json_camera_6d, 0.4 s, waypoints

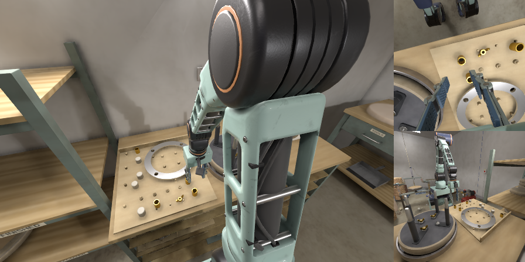R -3 196 666, -3 72 69, -94 21 -27, 53. Base. Camera 681, 0 -79 -61
{"arm": {"position": [-0.003, 0.196, 0.666], "rotation": [0.339, 0.657, -0.674, -0.940, 0.210, -0.268], "gripper": 0.053}, "base": [0.000, 0.000, 0.000]}

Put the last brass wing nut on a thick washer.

{"arm": {"position": [-0.074, 0.266, 0.652], "rotation": [0.670, 0.535, -0.515, -0.739, 0.412, -0.533], "gripper": 0.053}, "base": [0.000, 0.000, 0.000]}
